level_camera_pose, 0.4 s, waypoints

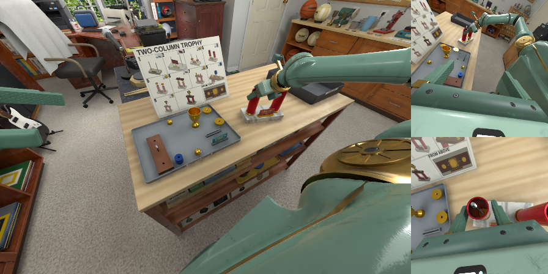R 218 332 526, -27 76 59, 91 0 42, 52. L -233 127 152, 84 37 39, 47 -15 -87, 110. Camera 454, 0 76 65, 100 0 0
R554583381473576559591500542052 L442532288584537539547485413110

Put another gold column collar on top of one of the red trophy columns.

R556576377477579557594503533057
